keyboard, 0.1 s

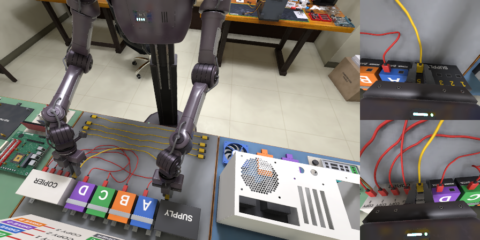R -451 728 233, -8 92 -38, 98 0 -21, 17. L -44 729 147, -5 96 -29, 98 -1 -21, 17. Base. Camera 1540, 1 82 58, 100 -1 0

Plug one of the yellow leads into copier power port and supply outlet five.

R> a1 s4 x17 L> a1 s5 x17
